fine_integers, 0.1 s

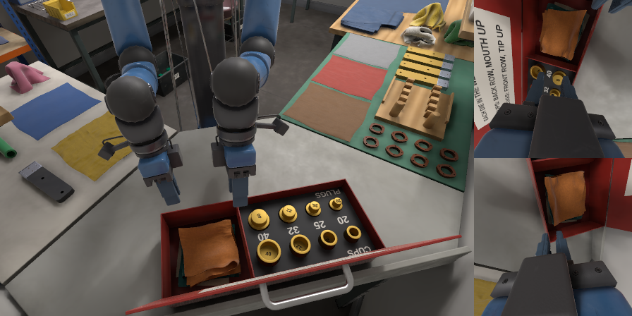R 648 -68 153, 25 12 -96, 96 11 26, 16. L 674 73 183, 32 -2 -95, -94 -12 -32, 36. Base. Camera 947 58 625, -64 4 -77, 8 100 -2
64752,-6801,15293,19824,22594,3854,1555,67416,7311,18316,-21775,19373,-3862,3572,0,0,0

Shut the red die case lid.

62672,-7010,15642,19640,22349,4018,1555,68250,10727,21091,-21134,18785,-4333,3572,16,2,0
